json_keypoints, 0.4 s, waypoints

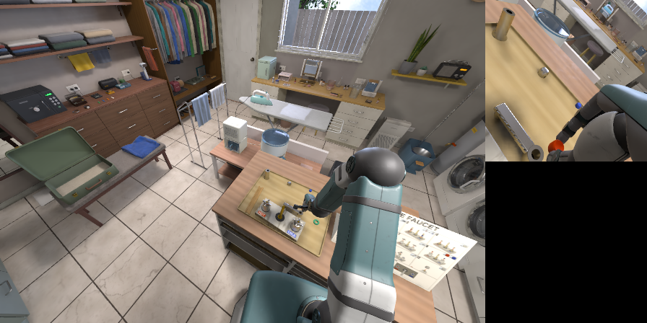R 544 21 125, 0 4 -100, 100 -4 0, 4, tips 15 33 124, 16 59 126, 6 44 67. Base. Camera 17 199 941, 66 22 -71, 32 -95 0
{"arm": {"points": [543.6, 16.4, 244.5, 531.7, 21.4, 124.6, 555.6, 20.4, 124.5], "thumb": [15.0, 32.7, 124.4], "index": [16.1, 59.2, 125.6], "middle": [6.4, 44.1, 67.0]}, "base": [0.0, 0.0, 0.000]}

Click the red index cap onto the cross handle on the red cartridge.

{"arm": {"points": [534.4, 97.4, 295.6, 523.8, 101.6, 175.8, 543.6, 104.0, 175.8], "thumb": [17.0, 43.7, 121.4], "index": [17.4, 48.6, 122.6], "middle": [6.4, 44.1, 63.5]}}
